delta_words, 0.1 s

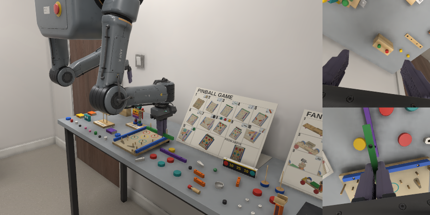R 17 439 1093, 3 100 3, -73 4 -69, 9. L -225 285 1527, 11 97 20, -94 3 33, 94. Base. Camera 536, 1 28 96, 100 -3 0

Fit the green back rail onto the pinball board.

R left 2 up 2 away 60 tipaway 1 ccw 1 close 9 L right 0
